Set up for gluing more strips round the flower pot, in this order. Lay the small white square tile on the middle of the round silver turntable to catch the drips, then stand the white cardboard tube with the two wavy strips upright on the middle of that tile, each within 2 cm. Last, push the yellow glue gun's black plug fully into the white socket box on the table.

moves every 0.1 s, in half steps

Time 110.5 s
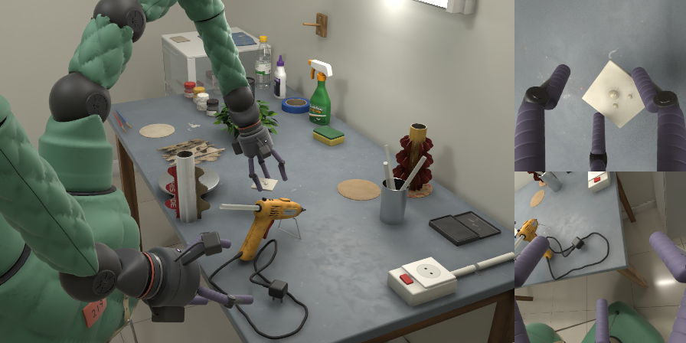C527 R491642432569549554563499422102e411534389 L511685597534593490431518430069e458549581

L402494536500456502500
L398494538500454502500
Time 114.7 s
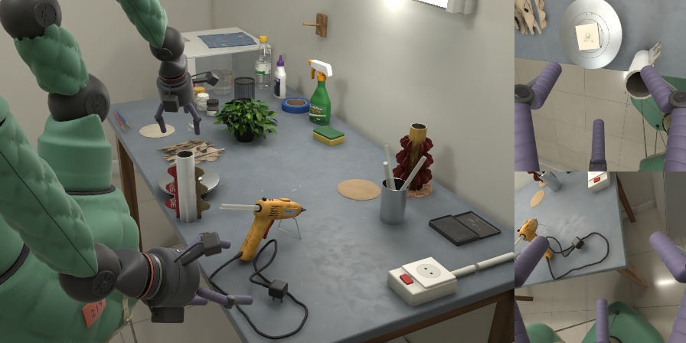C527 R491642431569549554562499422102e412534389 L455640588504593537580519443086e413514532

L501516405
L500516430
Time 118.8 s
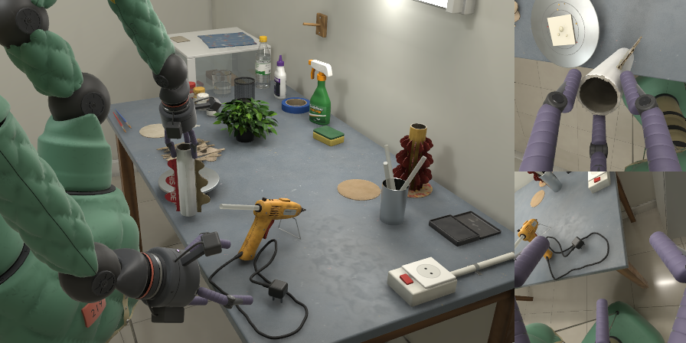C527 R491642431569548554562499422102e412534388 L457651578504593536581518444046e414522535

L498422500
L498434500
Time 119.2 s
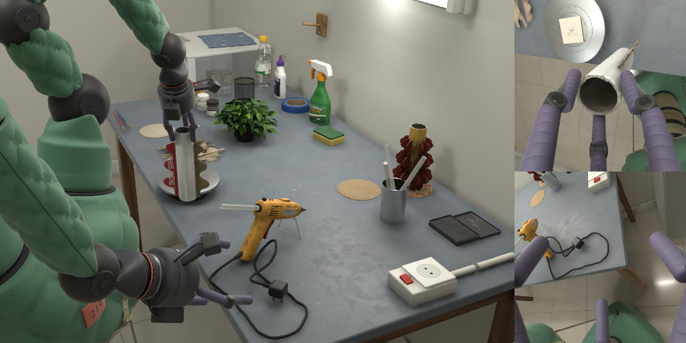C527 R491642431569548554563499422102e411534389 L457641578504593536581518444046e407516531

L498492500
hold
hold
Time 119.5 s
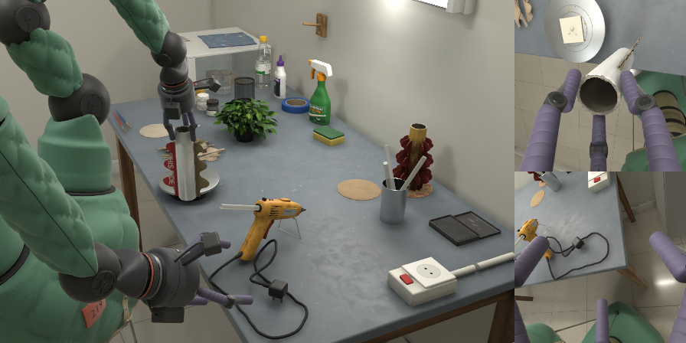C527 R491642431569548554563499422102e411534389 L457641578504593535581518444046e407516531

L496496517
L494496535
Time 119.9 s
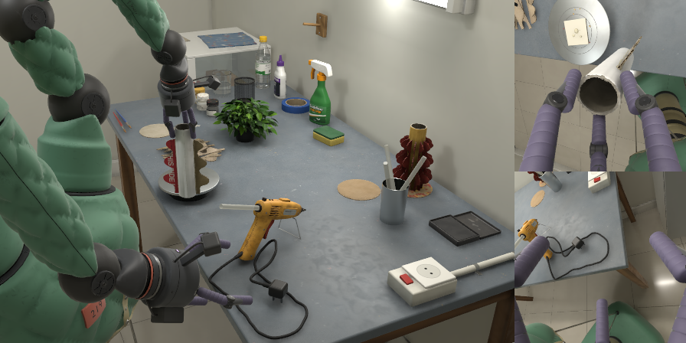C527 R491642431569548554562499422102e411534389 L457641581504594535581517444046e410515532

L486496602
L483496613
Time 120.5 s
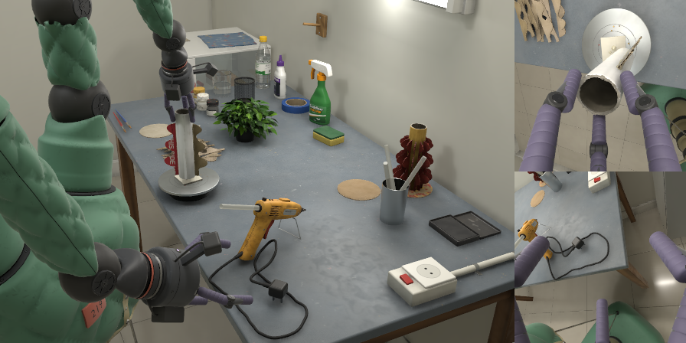C527 R491642432569548554563499422102e411534389 L454641607504594535581517444046e424513545

L491514543
L495520525
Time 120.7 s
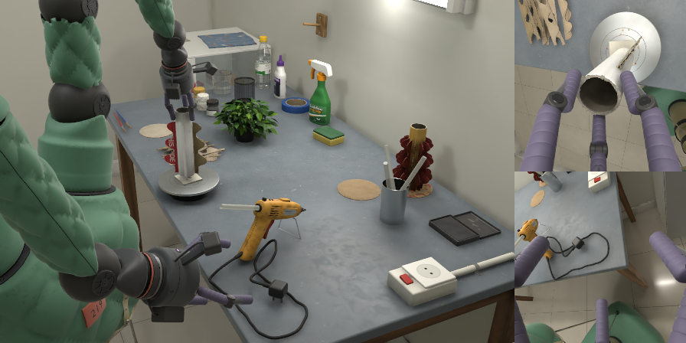C527 R491642432569548554563499422102e411534389 L453642613504594535581517444046e426514548

L495524511
L497522504
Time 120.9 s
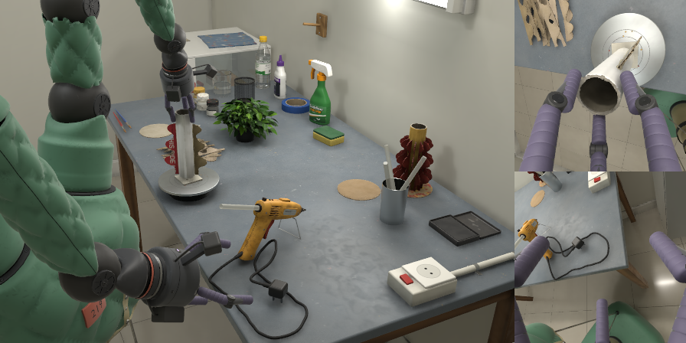C527 R491642432569549554563499422102e411534389 L453645615504594535581518444046e427516550

L498514500
L498504498500502500540
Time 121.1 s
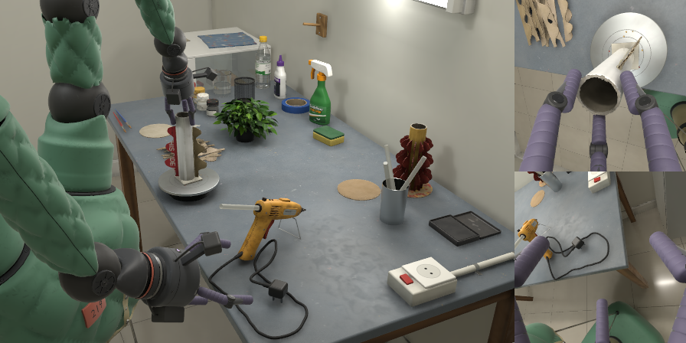C527 R491642432569549554563499422102e411534389 L452647615504593535581518444046e428517551

hold
hold
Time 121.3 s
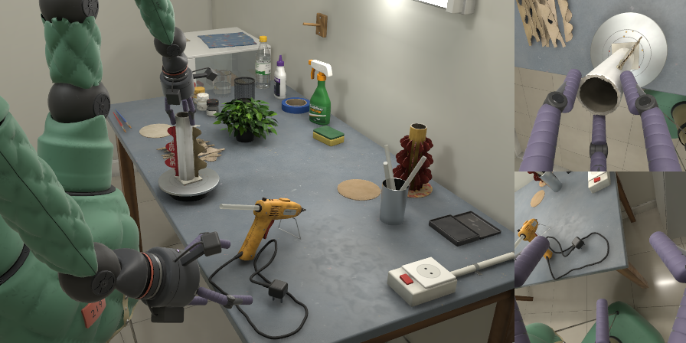C527 R491642431569548554562499422102e411534389 L452647615504593535581518444046e428517551

hold
hold
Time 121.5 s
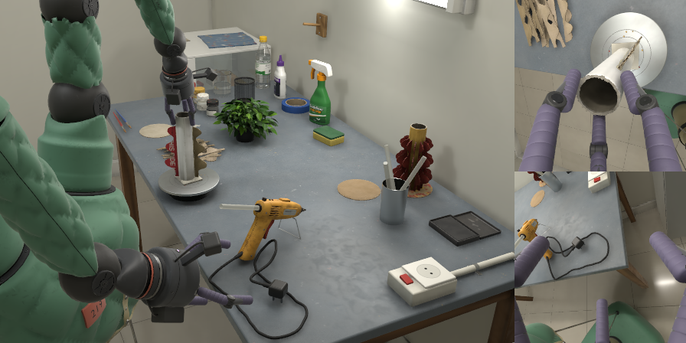C527 R491642431569548554562499422102e411534389 L452647615504594535581518444051e428517552

hold
hold
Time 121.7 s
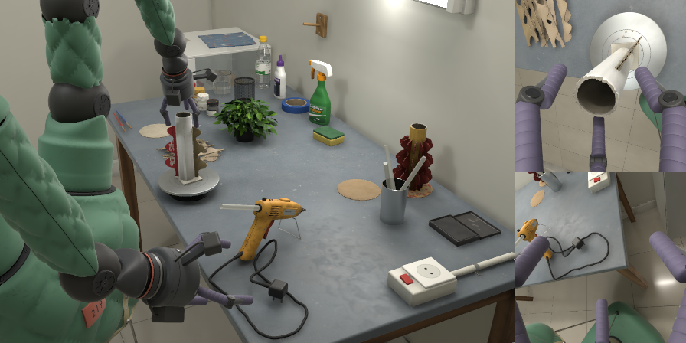C527 R491642432569549554562499422102e411534389 L453647615504594535581518444085e428517552

hold
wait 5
L496496500
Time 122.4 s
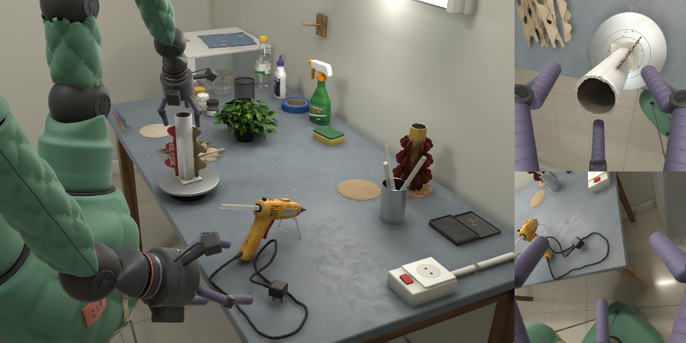C527 R491642431569549554562499422102e411534389 L453647615504594535581518444086e428517552

hold
hold
hold
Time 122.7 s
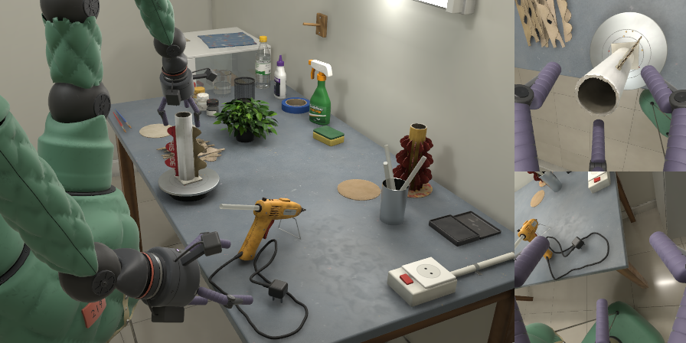C527 R491642432569549554562499422102e411534389 L452647615504594535581518444086e428517552

L496482486
L496464468502500500485
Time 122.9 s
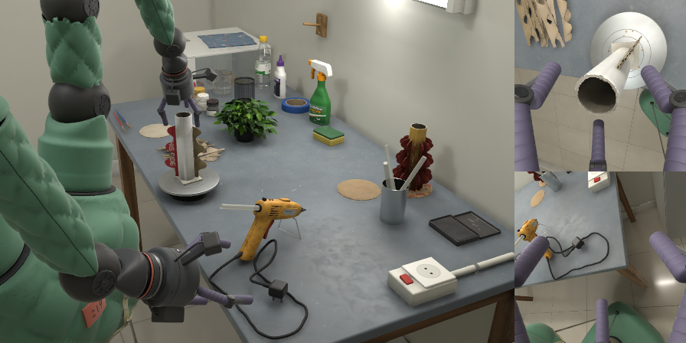C527 R491642432569549554562499422102e411534389 L452647615504594535581518444086e427517551

L503444443
L511432420500502500500
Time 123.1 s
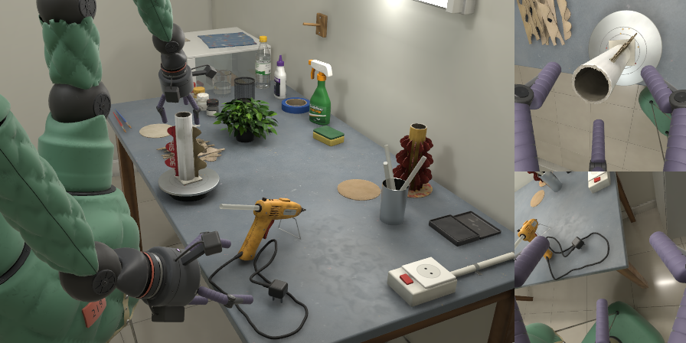C527 R491642432569549554562499422102e411534389 L453643611504593536581518444086e425514546

L527432402500504500500
L540438393498508500500
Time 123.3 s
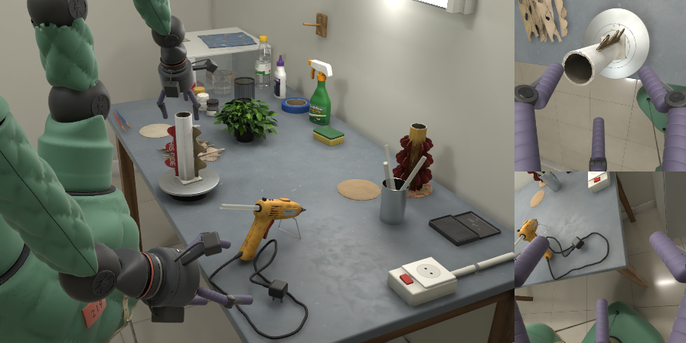C527 R491642431569549554562499422102e411534389 L454636603504593536580519443075e420511538

L551444387498508498500
L555450387498508498500
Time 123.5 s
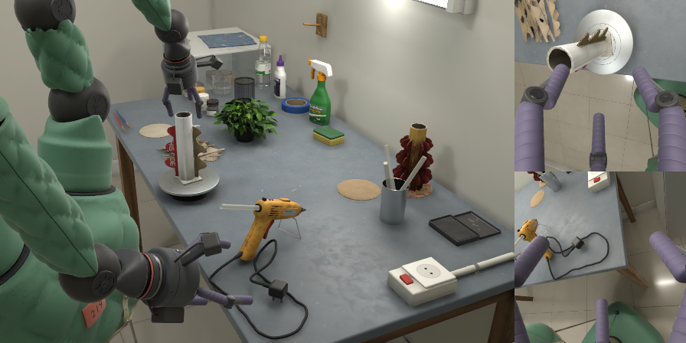C527 R491642431569549554562499422102e411534389 L459632594505593536579519441071e412510532

L557454384498508498500
L556460382498508500500
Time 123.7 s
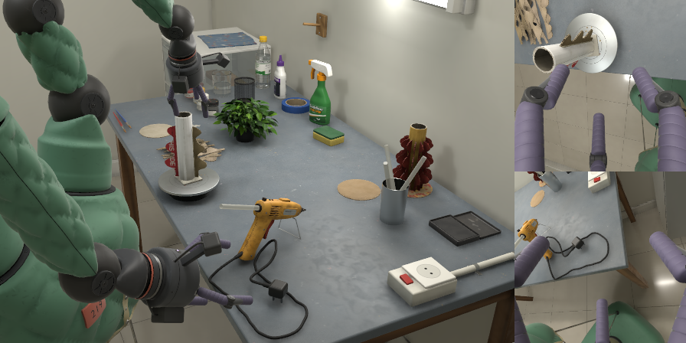C527 R491642431569548554562499422102e411534389 L464628584506593536578518440071e405510531

L558466382498508500500
L560472380500508500500
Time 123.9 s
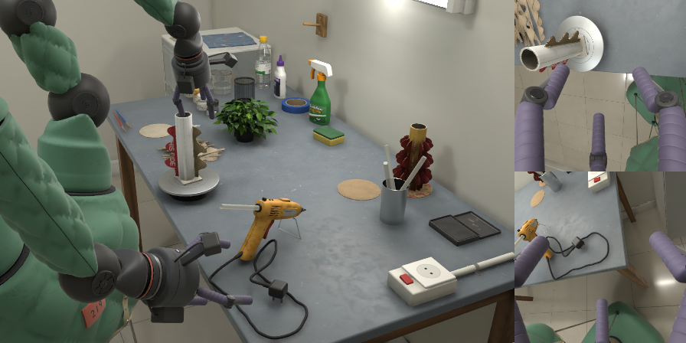C527 R491642431569548554563499422102e411534389 L469625574507593536576519438071e400512535

L562480380
L562486378498508500500
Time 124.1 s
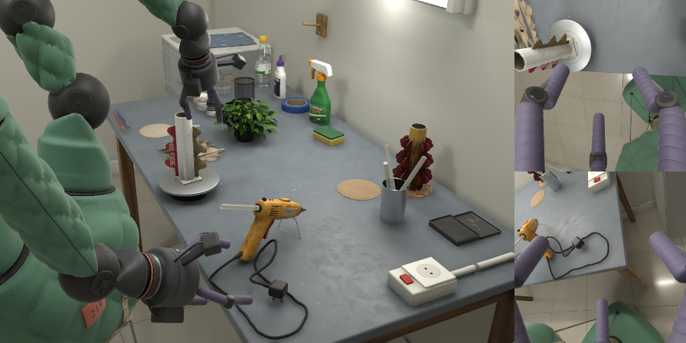C527 R491642431569548554563499422102e411534389 L473623566508593536575519437071e399514541

L562492378498508500500
L560498376498508498500
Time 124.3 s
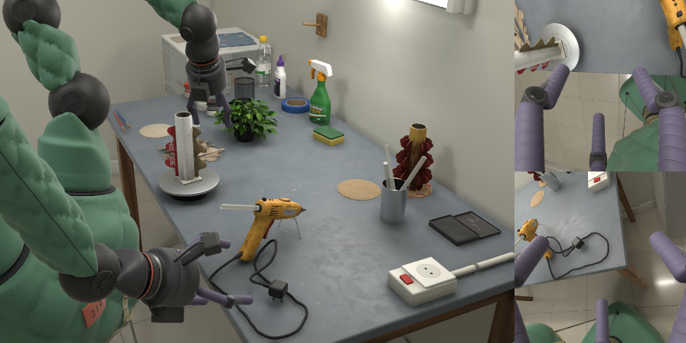C527 R491642431569548554562499422102e411534389 L480622554508593536573519435071e404515547

L560508376500508498500
L558518378500508500500
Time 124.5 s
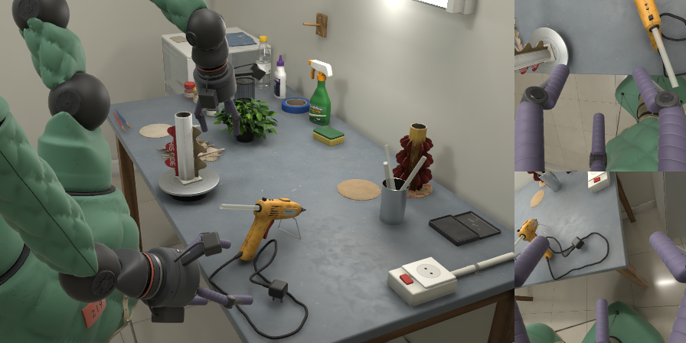C527 R491642431569549554562499422102e411534389 L485622543510593536572519433071e413516549

L558534382498508500500
L555550387498508500500
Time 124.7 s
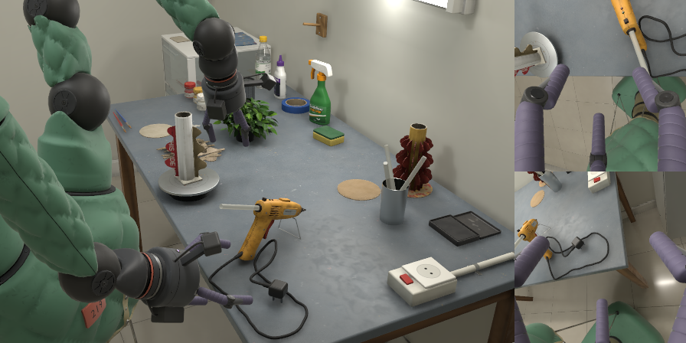C527 R491642431569549554562499422102e411534389 L490624533510593536570519432071e423516547

L550568395498508498500
L547582404498508498500
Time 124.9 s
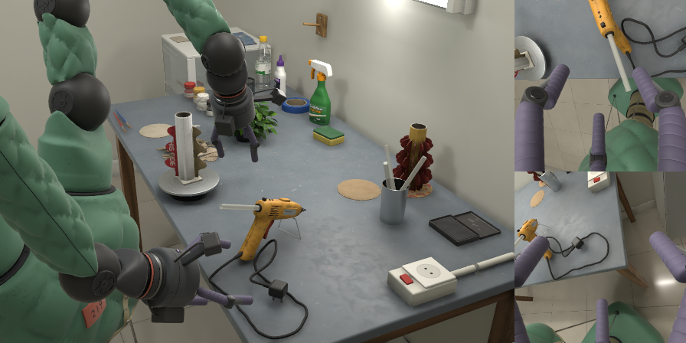C527 R491642431569549554562499422102e411534389 L495630524511593536569519430071e434518543

L542596412498508498500
L537606421500508500500
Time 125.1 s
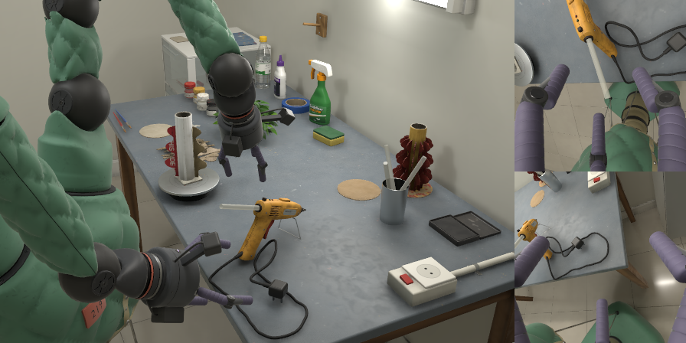C527 R491642431569549554562499422102e411534389 L499637516512593536568519429071e444521537

L533610426500508500500
L534612427500508498500
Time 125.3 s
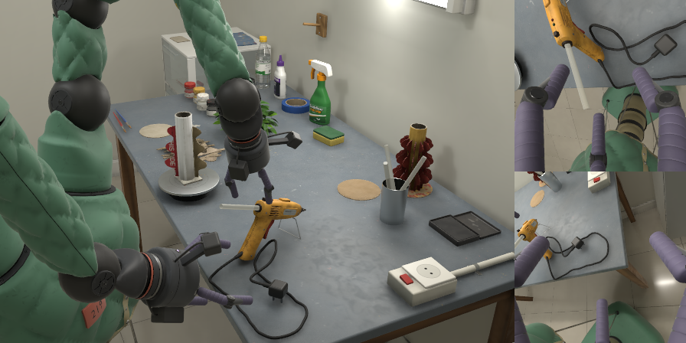C527 R491642431569549554562499422102e411534389 L502647510512592536566520428071e454525531

L534612427498508498500
L534612429498508498500
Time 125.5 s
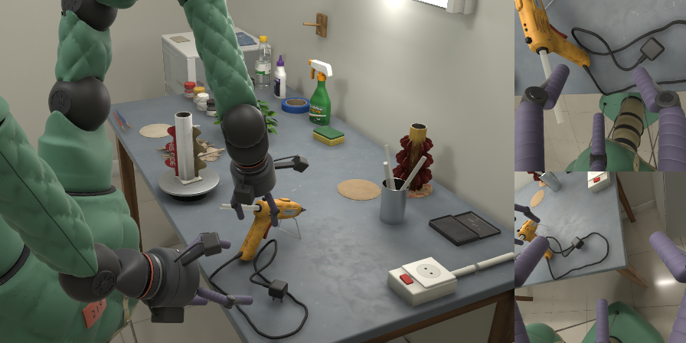C527 R491642431569549554562499422102e411534389 L504654506513592536565520427071e463531524

L532608432498508498500
L529602436498508498500
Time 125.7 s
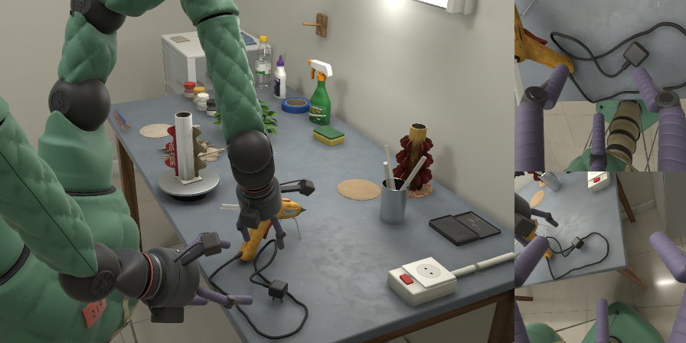C527 R491642431569549554562499422102e411534389 L508666498514592536563520425071e470538518

L522584447
L516562462500506498500
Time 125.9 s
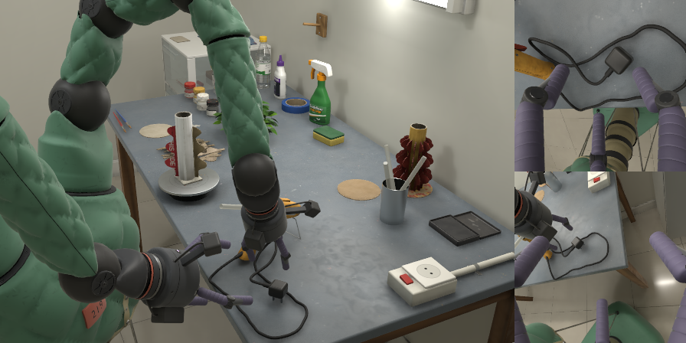C527 R491642431569549554562499422102e411534389 L510674493514592535562519424071e475544513

L509536477
hold
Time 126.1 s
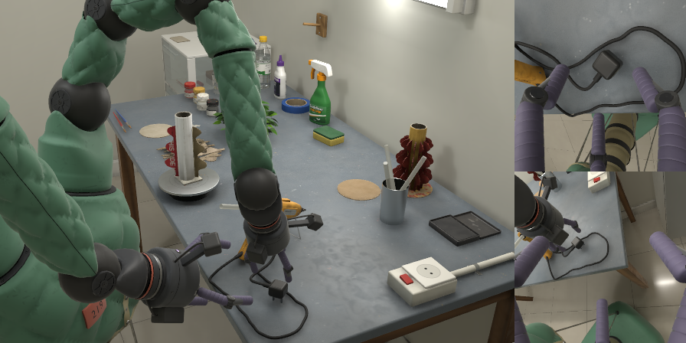C527 R491642431569548554562499422102e411534389 L511678491515592535561520423071e478548510

hold
hold
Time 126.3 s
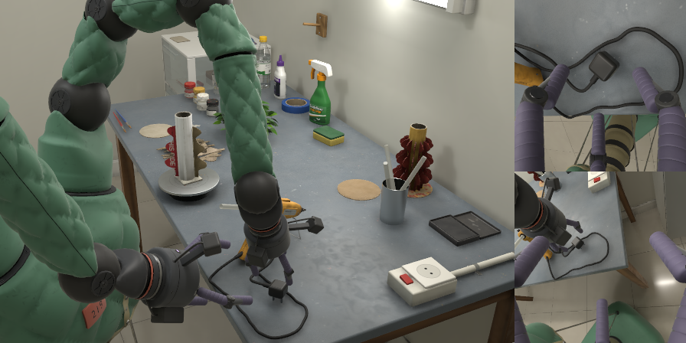C527 R491642431569548554562499422102e411534389 L512678490516592535560519423071e478548509

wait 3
L500498502
hold
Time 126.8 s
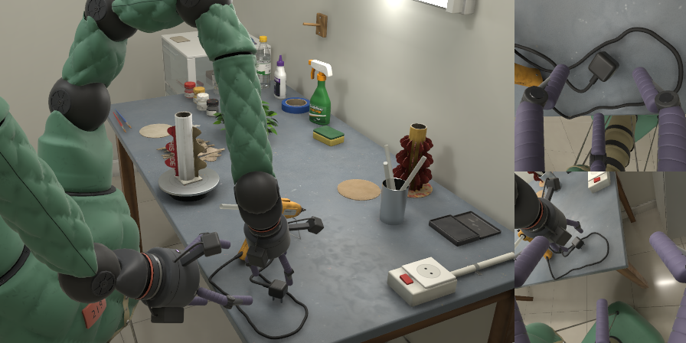C527 R491642431569548554562499422102e411534389 L512679490516592535560519423071e478548509

hold
L498498502
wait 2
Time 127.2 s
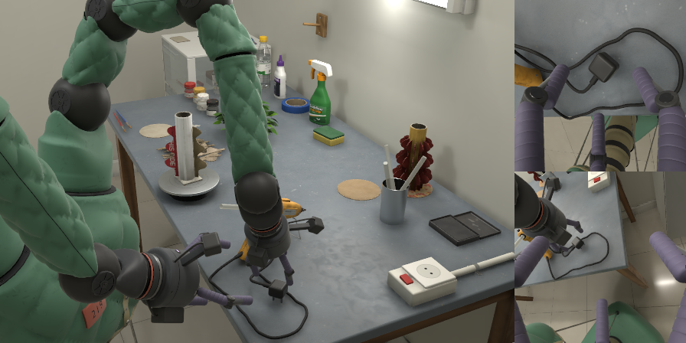C527 R491642431569548554562499422102e411534389 L512679490516592535560519423071e478548510

L498510504498500498500
L499526508
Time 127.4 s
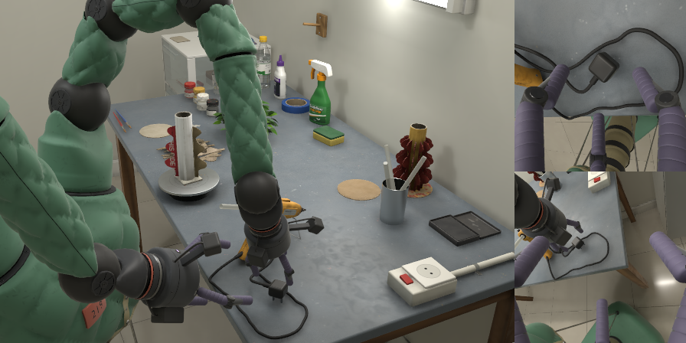C527 R491642431569548554562499422102e411534389 L512679490516592535560519423071e478549510

L500546514498502496500
L500556516497502494500
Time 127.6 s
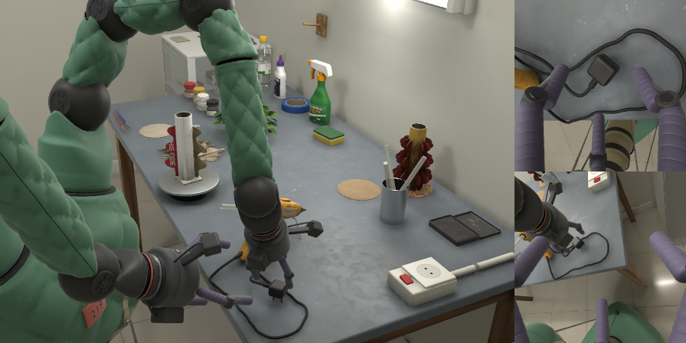C527 R491642431569548554562499422102e411534389 L512683491517593534560518422071e479551510

L502554516497502494500
L502548516
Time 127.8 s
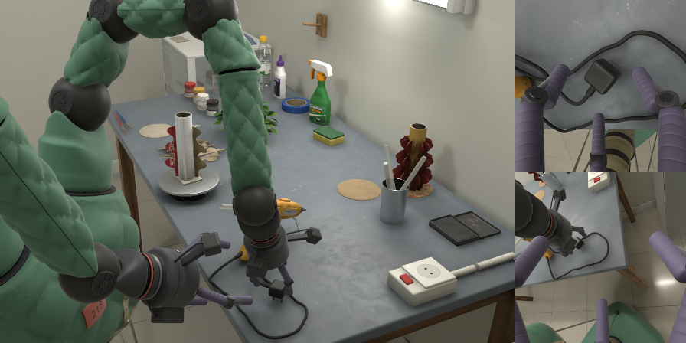C527 R491642431569548554562499422102e411534389 L512688493518592533560516422071e481555510

L503538512
L501532510
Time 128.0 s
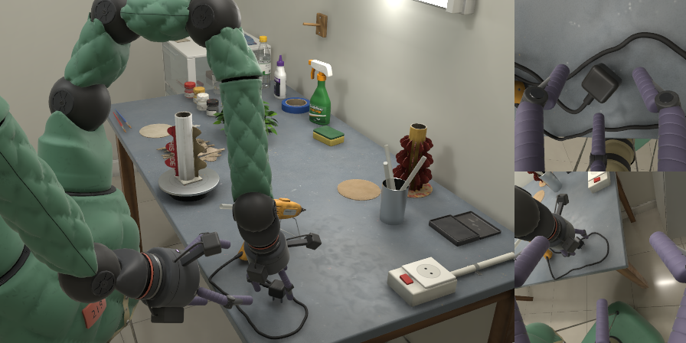C527 R491642431569548554562499422102e411534389 L513692494519592533560516422071e482558510

L501520506
hold
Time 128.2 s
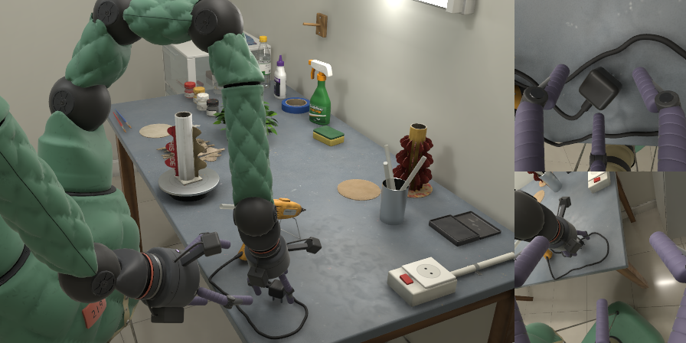C527 R491642431569548554562499422102e411534389 L513694494519593533560516422071e483560510

hold
hold
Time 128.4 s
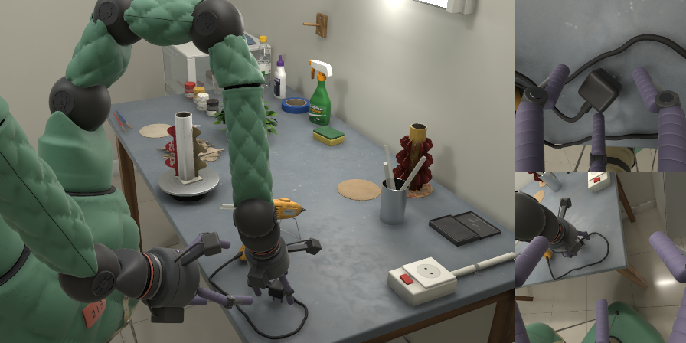C527 R491642431569548554562499422102e411534389 L513695495519592533560515422071e483561510

L500496502491500505500
L502494502483502510500
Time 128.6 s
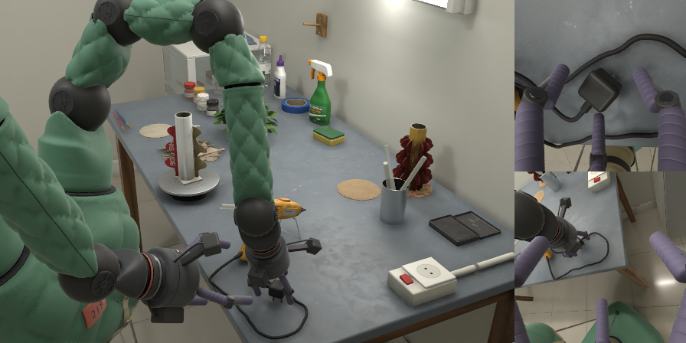C527 R491642431569548554562499422102e411534389 L513695495518593532560515421071e483560511

hold
L500496500491500505500
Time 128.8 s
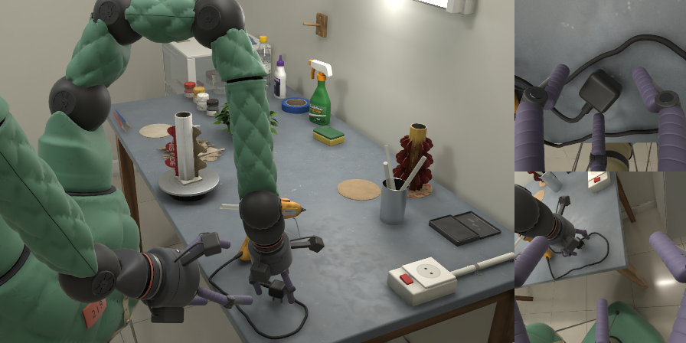C527 R491642431569548554563499422102e411534389 L513694495515595526559512420071e483559514

L498498500496500502500
hold
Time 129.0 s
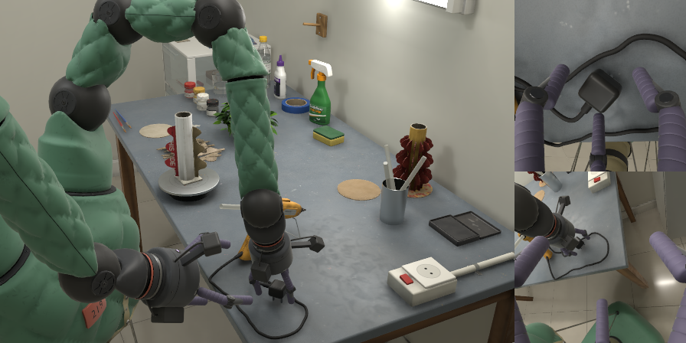C527 R491642431569548554562499422102e411534389 L513695495515596525559512420071e484559514

hold
L498496500500500500460
L498496500500500500460
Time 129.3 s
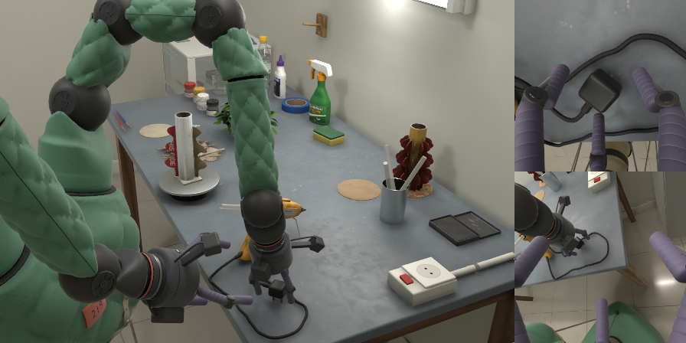C527 R491642431569548554562499422102e411534389 L513694495514596525559512420071e484559514

L498496500500500500460
L498498500500500500460
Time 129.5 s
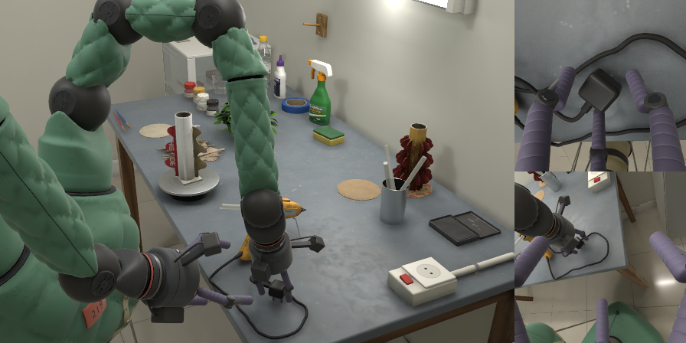C527 R491642431569548554562499422102e411534389 L513694495514596525559512420058e484558514

L498498500500500500460
L498498500500500500460
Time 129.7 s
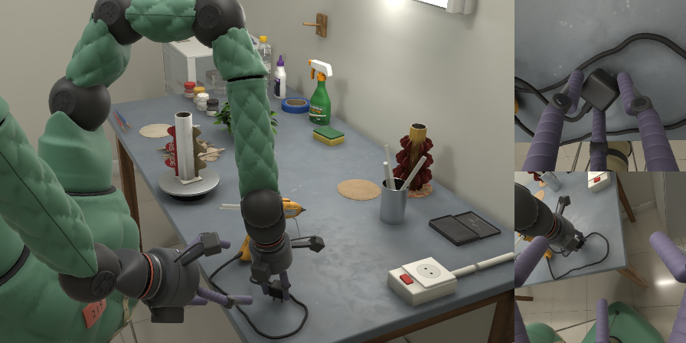C527 R491642431569548554562499422102e411534389 L513694495514596525559512420040e484558514

L498496500
L498484502
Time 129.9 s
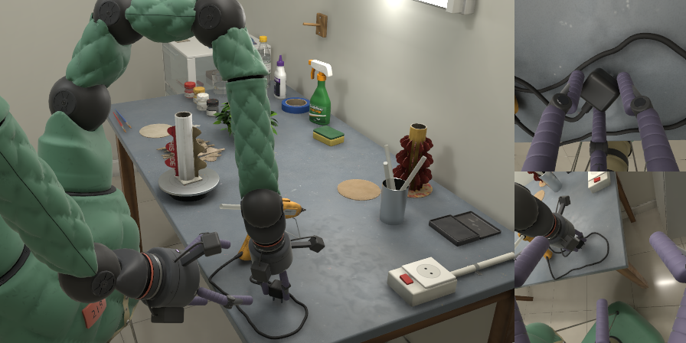C527 R491642431569548554562499422102e411534389 L513694495514596525559512420040e484558514

L498468502
L498444502
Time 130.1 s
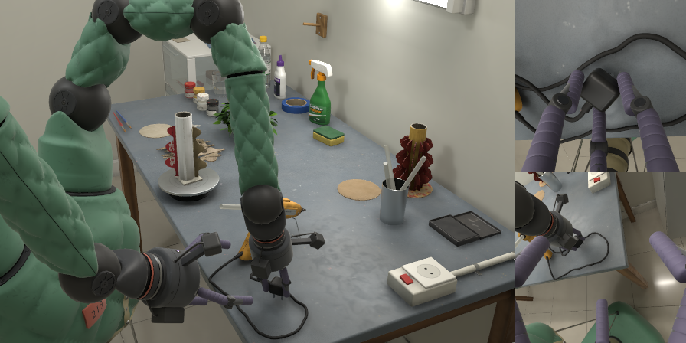C527 R491642431569548554563499422102e411534389 L513692495514596525559512420040e483557515

L498428500
L498428500
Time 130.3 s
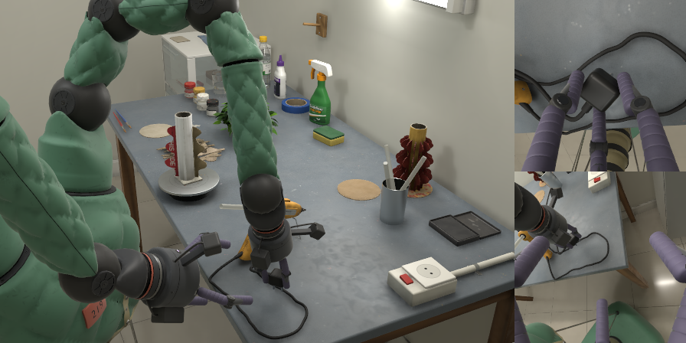C527 R491642431569548554563499422102e411534389 L513685495515596525559512420040e481552516

L498440500
L498464500
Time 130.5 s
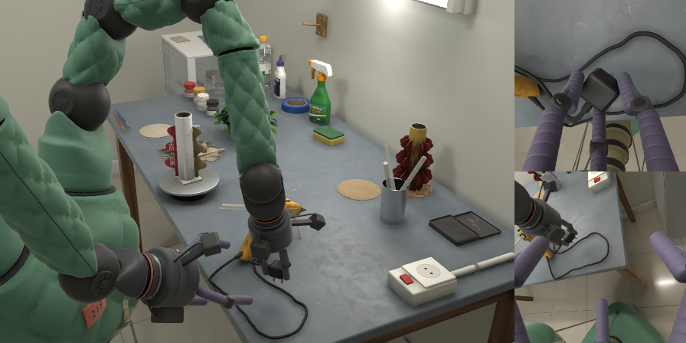C527 R491642431569548554563499422102e411534389 L513682495515596525559512420040e479548517

hold
hold
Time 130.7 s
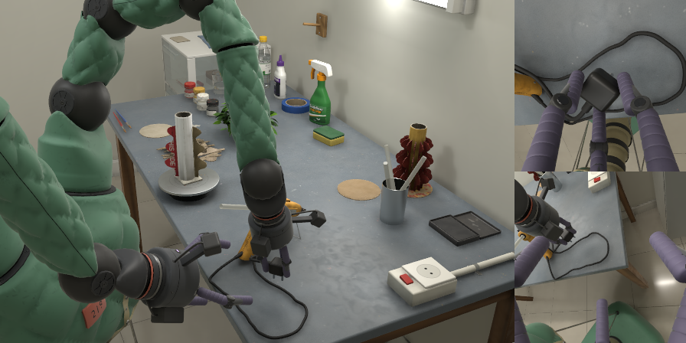C527 R491642431569548554562499422102e411534389 L513680495514596525559512420040e478547517

hold
L517496504500504500500
L539494505502512500500
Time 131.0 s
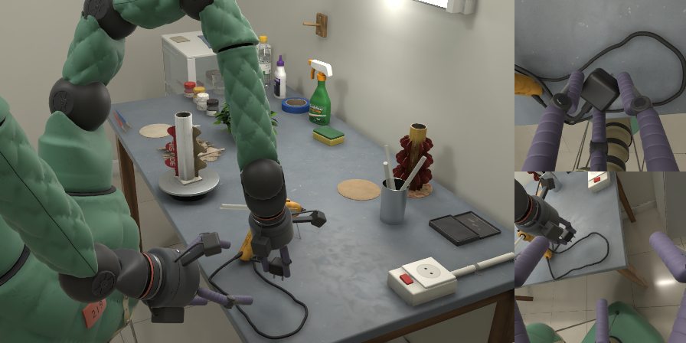C527 R491642431569548554562499422102e411534389 L514680495514596525558512420040e478547517

L569494508502520500500
L594494511504526498500
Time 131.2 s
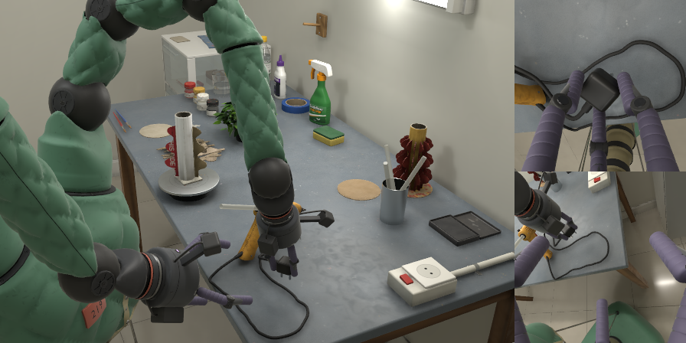C527 R491642431569548554562499422102e411534389 L519679495515596525554513417040e480548517

L612494513504532498500
L620494514504536498500
